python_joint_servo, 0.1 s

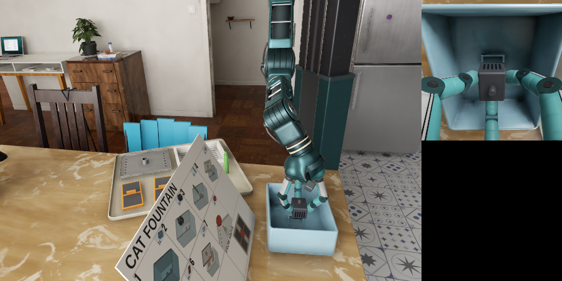R joints -63 30 54 37 -67 107, 248 464 84, 1 0 -100, 58 -81 1, 37, tips 0 -27 152, 24 14 152, -23 13 151. Torso joints 784. Base. Camera 614 988 592, -22 -86 -46, -96 28 -6
arm.servo_j([-1.100, 0.518, 0.941, 0.654, -1.176, 1.876])
arm.gripper.move(0.037)
arm.move_thumb(0.000, -0.027, 0.152)
arm.move_index(0.024, 0.014, 0.152)
arm.move_middle(-0.023, 0.013, 0.151)
torso.move(0.784)
base.move(0.000, 0.000, 0.000)

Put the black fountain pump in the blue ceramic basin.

arm.servo_j([-1.098, 0.513, 0.947, 0.658, -1.173, 1.870])
arm.gripper.move(0.023)
arm.move_thumb(0.000, -0.011, 0.146)
arm.move_index(0.005, 0.001, 0.142)
arm.move_middle(-0.004, 0.003, 0.142)
